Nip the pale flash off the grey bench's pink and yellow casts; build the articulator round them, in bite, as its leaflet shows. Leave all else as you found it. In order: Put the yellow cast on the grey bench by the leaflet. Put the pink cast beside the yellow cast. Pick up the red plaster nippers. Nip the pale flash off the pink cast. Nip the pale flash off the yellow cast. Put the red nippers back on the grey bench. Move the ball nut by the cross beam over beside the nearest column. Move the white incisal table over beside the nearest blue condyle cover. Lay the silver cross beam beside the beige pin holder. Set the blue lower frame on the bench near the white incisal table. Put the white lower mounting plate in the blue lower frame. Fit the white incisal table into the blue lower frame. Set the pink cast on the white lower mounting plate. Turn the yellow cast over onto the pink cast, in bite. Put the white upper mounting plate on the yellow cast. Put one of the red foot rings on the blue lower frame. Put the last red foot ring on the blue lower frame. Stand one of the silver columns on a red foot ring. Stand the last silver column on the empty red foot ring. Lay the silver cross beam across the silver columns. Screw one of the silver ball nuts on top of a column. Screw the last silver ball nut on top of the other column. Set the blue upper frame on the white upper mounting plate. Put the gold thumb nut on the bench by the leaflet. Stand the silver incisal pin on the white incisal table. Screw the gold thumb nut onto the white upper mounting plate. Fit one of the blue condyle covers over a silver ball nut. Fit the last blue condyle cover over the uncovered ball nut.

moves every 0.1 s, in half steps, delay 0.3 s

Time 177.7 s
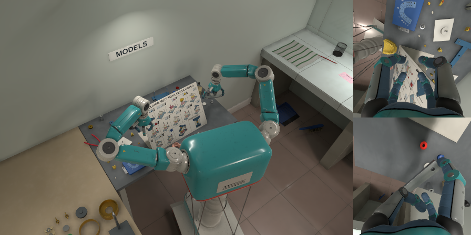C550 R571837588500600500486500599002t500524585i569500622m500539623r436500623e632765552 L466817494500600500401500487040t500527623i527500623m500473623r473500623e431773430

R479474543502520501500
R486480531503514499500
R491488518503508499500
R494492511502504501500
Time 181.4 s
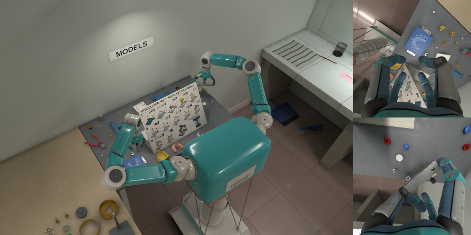C550 R558830603500600501507499600002t500524585i569500622m500539623r436500623e619763565 L457817464500600500408500462040t500527623i527500623m500473623r473500623e443774393

R544496499500508500500 L499498493 B500516524
R546496500500510500500 L498496492 B500517525
R546498502500510500500e539490496 L496498495 B500518523
R551498502500510500500 L498498499 B500519524
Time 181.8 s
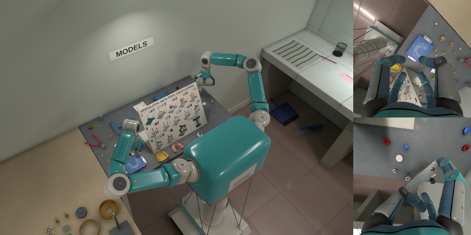C550 R558830603500600501506499600002t500524585i569500622m500539623r436500623e620762568 L456817456500600500411500455040t500527623i527500623m500473623r473500623e448774384

R551496498500508500500 L499496493 B500520525
R550496500500508500500 L498498492 B500521525
R547496501500510500500 L499498493 B501522528
R547496501500510500500 L499498493500498500500 B502523528
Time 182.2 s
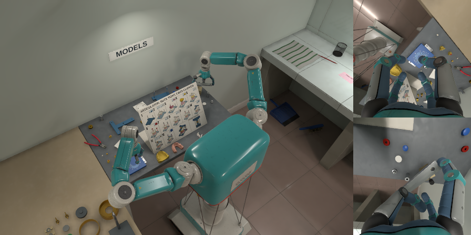C550 R557830603500600501506499600002t500524585i569500622m500539623r436500623e621760572 L456817447500600500414500449040t500527623i527500623m500473623r473500623e454774375

R549498501501510498500 L497498494 B502524525
R555498503500510500500 L498498499500500500500 B502525524
R557496499500510500500 L501496498 B503525527
R551496498500510500500 L500496491 B504526528
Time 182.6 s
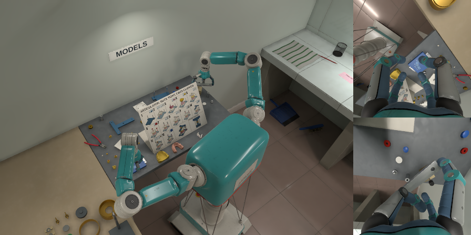C550 R556829602499600501505499600002t500524585i569500622m500539623r436500623e622760576 L457817436500600500419500441040t500527623i527500623m500473623r473500623e462774365

R547498501498510499500 B504527525
R553498503498510499500 L496498500 B504528524
R557498504500510500500e552506492 L499496502 B505529525
R556496501501510498500 L499496497 B505530525
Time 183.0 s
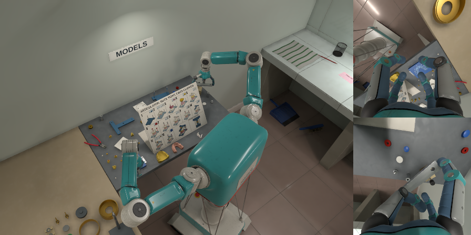C550 R556829602499600501505499600002t500524585i569500622m500539623r436500623e624761579 L458817427500600500424500435040t500527623i527500623m500473623r473500623e470774356

R554496502501510498500 L496500500 B505531519
R559498504500510500500 L497498505500502500500 B504531521
R556496501500510500500 L501496498 B504532522
R551498498500510500500 L501496494 B504533525
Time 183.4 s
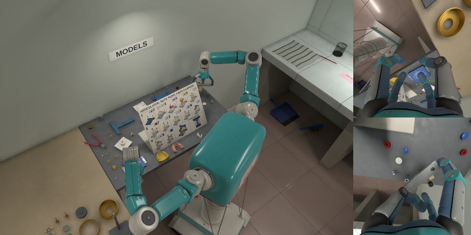C550 R555829602500600501505499600002t500524585i569500622m500539623r436500623e624763582 L460817418500600500429500429040t500527623i527500623m500473623r473500623e478774348

R542498498500508500500 L499498490 B504533524
R544498503500508500500 B504534521
R551498502500510500500 L500498500 B504534522
R552496501500510500500 B504535520
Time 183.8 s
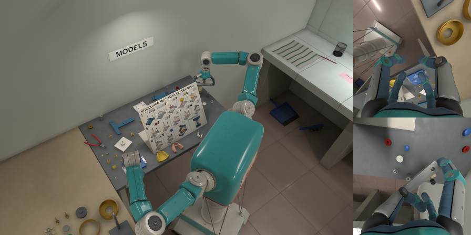C550 R557829602500600501506499600002t500524585i569500622m500539623r435500623e627768586 L462817411500600500434500425040t500527623i527500623m500473623r473500623e485774343

R549496501500508500500 L497498501 B503536519
R547498501500508500500 B503537520
R546498500500508500500 L502496496 B503537524
R537496499501506498500 L503498490 B503538521
